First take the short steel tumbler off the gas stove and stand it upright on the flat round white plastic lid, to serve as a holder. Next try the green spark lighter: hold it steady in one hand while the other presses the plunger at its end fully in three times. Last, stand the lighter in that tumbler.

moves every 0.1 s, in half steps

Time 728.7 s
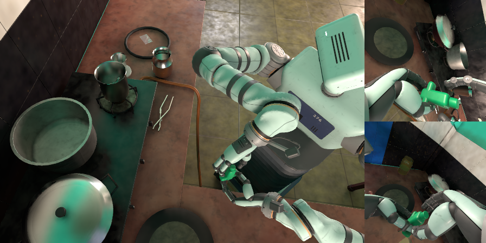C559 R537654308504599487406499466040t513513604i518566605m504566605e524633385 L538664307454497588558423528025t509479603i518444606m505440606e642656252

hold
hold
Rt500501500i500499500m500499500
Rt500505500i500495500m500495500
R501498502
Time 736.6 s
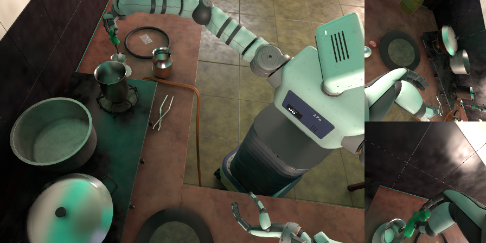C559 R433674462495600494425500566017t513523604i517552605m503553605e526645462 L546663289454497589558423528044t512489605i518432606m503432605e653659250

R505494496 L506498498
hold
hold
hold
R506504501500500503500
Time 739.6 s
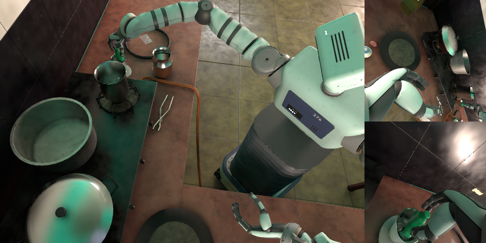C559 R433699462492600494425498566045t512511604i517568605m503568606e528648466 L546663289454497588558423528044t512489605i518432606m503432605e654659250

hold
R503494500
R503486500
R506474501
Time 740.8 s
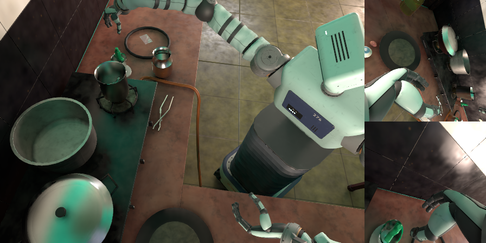C559 R435667463492600494425498566046t512510604i517569605m503569606e529643464 L546663289454497588558423528044t512489605i518432606m503432605e654659250

R506448501
R503468500
R503484500
hold
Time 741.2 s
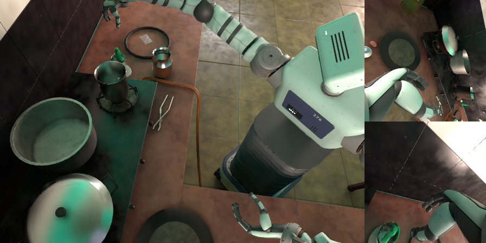C559 R435662463493600494425498566046t512510604i517569605m503569606e527643462 L546663289454497589558423528044t512489605i518432606m503432605e654659250

hold
hold
hold
hold
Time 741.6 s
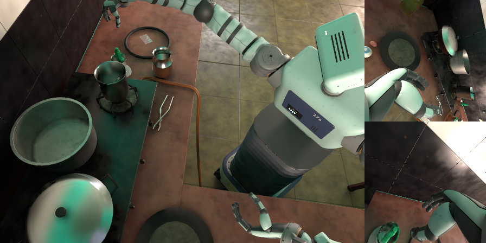C559 R435662463492600494425498566046t512510604i517569605m503569606e527643462 L546663289454497589558423528044t512489605i518432606m503432605e654659250

hold
hold
hold
hold
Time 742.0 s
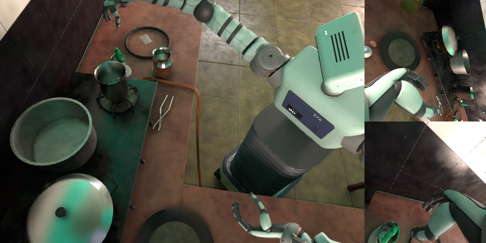C559 R435662463492600494425498566046t512510604i517569605m503569606e527643462 L546663289454497588558423528044t512489605i518432606m503432605e654659250

done
